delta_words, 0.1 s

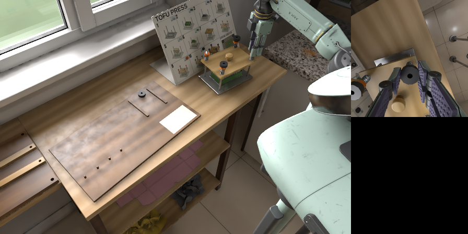R 324 708 970, 0 100 0, 28 0 -96, 29. Base. Camera 864, 0 76 65, 100 -1 0

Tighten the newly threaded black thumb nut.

R right 2 cw 24 close 6 B500500500
